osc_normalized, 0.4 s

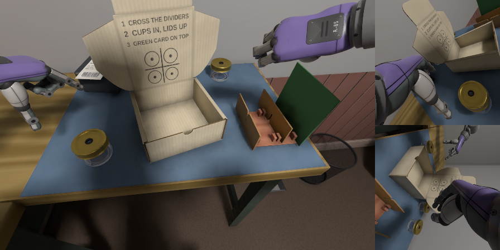R 479 -231 219, 77 -8 -63, 9 100 -1, 12, tips 15 33 124, 23 60 125, 6 60 125, -10 41 65. L 472 228 152, 21 -7 -98, -77 61 -21, 72, tips 15 12 123, 16 -105 124, 6 -43 75, -10 -40 66. Base. Camera 162 -10 395, 66 -9 -75, -13 -99 0

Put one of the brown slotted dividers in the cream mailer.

[-0.092, 0.038, -0.278, 0.095, 0.432, 0.093, 0.68, -0.005, -0.026, 0.004, 0.000, 0.021, 0.005, 0.000, 0.019, 0.005, 0.000, 0.000, 0.000, 0.000, 0.000, 0.000, 0.000, 0.000, 0.000, -0.49, 0.000, 0.000, 0.000, 0.000, 0.000, 0.000, 0.000, 0.000, 0.000, 0.000, 0.000, 0.000, 0.000, 0.000, 0.000]
